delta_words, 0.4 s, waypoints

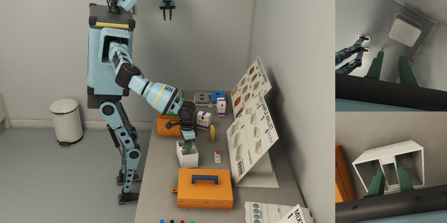R 73 966 1264, 1 100 0, -19 1 98, 26. L -14 680 2455, 1 100 0, 99 -1 13, 32. Base. Camera 1036, -1 51 86, 100 2 0

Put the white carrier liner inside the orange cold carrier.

R left 1 up 31 away 7 cw 1 close 4 B500500500
